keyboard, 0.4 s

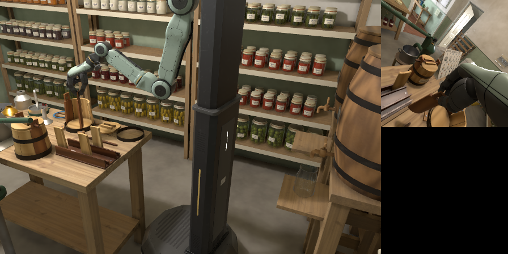R -556 552 1457, -11 99 7, -99 -11 -9, 4, tips 19 44 148, 31 66 150, 8 68 149, -13 52 68. Base. Camera 837, 1 45 89, 100 -3 0

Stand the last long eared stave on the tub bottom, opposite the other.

> a22 f28 w71 i2 e16 l2 x4
